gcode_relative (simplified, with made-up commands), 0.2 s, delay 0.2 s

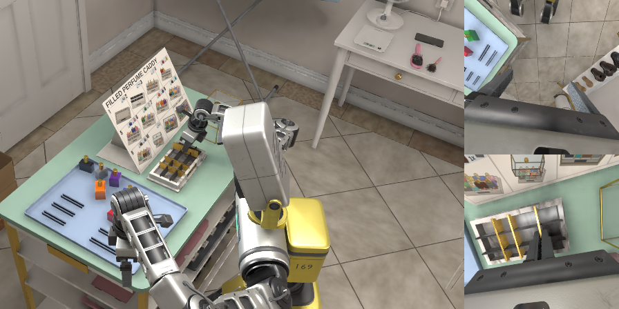R 241 -570 826, 22 -11 -97, -47 -88 -1, 3. L 380 136 1107, 0 0 -100, 0 100 0, 110. Base. Camera 297 901 2207, -11 -72 -69, -99 4 12

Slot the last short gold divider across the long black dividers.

T1 G91 G1 X0.1 Y0.1 Z-2.1 A0.0 B0.0 C0.0 S0.2
